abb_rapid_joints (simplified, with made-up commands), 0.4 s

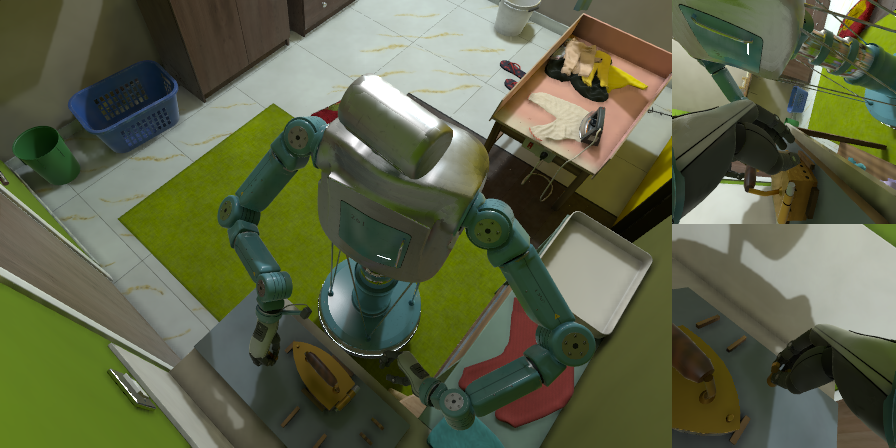R joints 46 26 -55 111 20 -84 68, 499 -77 154, 3 21 -98, 100 -8 1, 2, tips 15 39 124, 24 57 126, 6 56 125. L joints 42 62 -59 101 125 -63 -124, 372 198 127, 26 -48 -84, 61 75 -24, 16, tips 16 -31 125, 24 -62 125, 6 -62 125. Torso joints 350. Base. Camera 621 179 1274, -42 -25 -87, -52 86 1
T_ROB_R: MoveAbsJ [45.6,26.4,-54.9,110.7,19.7,-83.8,68.4], v10, fine, tool0;
T_ROB_R: g_MoveTo 2.3;
T_ROB_R: Set_thumb [15.4,39.2,123.9];
T_ROB_R: Set_index [23.8,56.9,125.6];
T_ROB_R: Set_middle [5.5,56.0,125.1];
T_ROB_L: MoveAbsJ [42.2,62.3,-59.4,100.8,125.3,-62.7,-124.0], v10, fine, tool0;
T_ROB_L: g_MoveTo 16.0;
T_ROB_L: Set_thumb [15.6,-30.9,124.7];
T_ROB_L: Set_index [24.3,-61.7,125.1];
T_ROB_L: Set_middle [6.3,-62.2,125.4];
Set_torso [350.3];
Set_base [0.0,0.0,0.0];

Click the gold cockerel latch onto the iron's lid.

T_ROB_R: MoveAbsJ [41.7,20.3,-61.0,119.2,7.8,-99.8,83.0], v200, fine, tool0;
T_ROB_R: g_MoveTo 0.0;
T_ROB_R: Set_thumb [18.3,61.3,114.1];
T_ROB_R: Set_index [21.5,45.4,121.3];
T_ROB_R: Set_middle [5.2,45.3,119.9];
T_ROB_L: MoveAbsJ [42.3,62.3,-59.4,100.9,125.2,-62.7,-123.9], v10, fine, tool0;
T_ROB_L: g_MoveTo 15.7;
T_ROB_L: Set_thumb [15.7,-31.4,124.2];
T_ROB_L: Set_index [24.2,-61.1,125.1];
T_ROB_L: Set_middle [6.0,-62.9,125.5];
